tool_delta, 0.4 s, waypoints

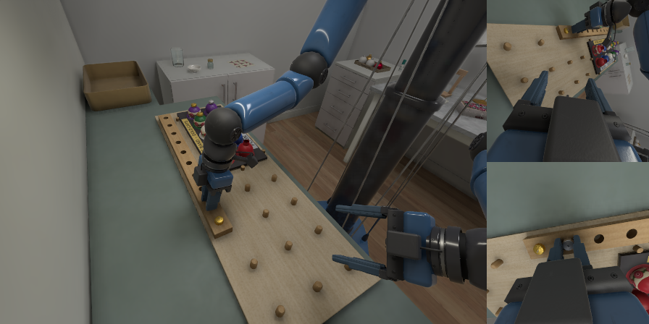R -58 465 364, -15 99 -8, -48 0 88, 23. L 203 345 209, -63 58 51, 13 -57 81, 75. Base. Camera 511, 4 66 75, 100 -7 0

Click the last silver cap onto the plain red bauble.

R504502470500500500477 L500500500 B500500500
